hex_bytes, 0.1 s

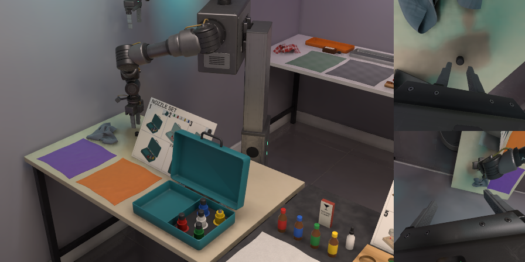R -320 678 2424, 0 100 0, -25 0 -97, 110. L -334 1161 2263, 0 100 0, 40 0 92, 36. Base. Camera 1230, -1 47 88, 100 2 0

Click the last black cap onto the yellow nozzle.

80080080080080080000080880787B800800800AB5800800800
